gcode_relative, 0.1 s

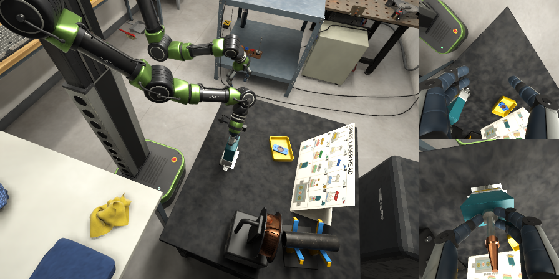R 602 -4 186, 1 4 -100, 5 100 4, 17, tips 0 -18 144, 12 16 146, -12 16 145. L 524 320 254, 0 -1 -100, 74 68 -1, 70, tips 0 44 145, 12 -43 147, -12 -43 147. Base. Camera 664 -603 1054, -16 53 -83, 94 34 4

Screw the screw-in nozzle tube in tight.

T1 G91 G1 X0.0 Y0.0 Z0.0 A1.0 B-0.9 C-12.7 S2.6
T2 G91 G1 X0.0 Y0.0 Z0.0 A0.0 B0.0 C0.0 S70.0
